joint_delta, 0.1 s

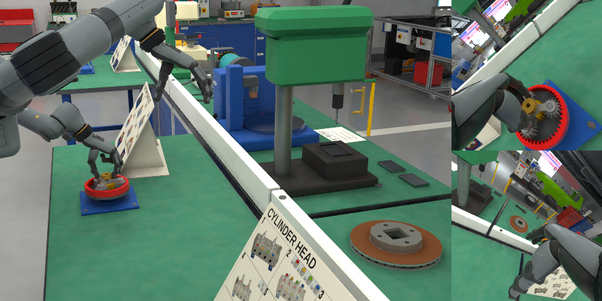R joints 83 104 -58 119 -97 87 -114, 480 -295 1256, 0 0 -100, 87 -50 0, 96, tips 17 -13 122, 29 106 123, 6 107 125, -18 107 121. L joints 8 67 -53 137 11 -57 58, 409 143 917, -1 -2 -100, -94 34 1, 36, tips 17 -21 123, 26 -74 125, 6 -73 125, -13 -41 65. Torso joints 745. Base. Camera -58 -1397 1559, 48 81 -34, 86 -52 -1

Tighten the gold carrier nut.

R500500500500499500500500 L464369498485357291677493t500496500i500500500m500505500r500500501 B500500500
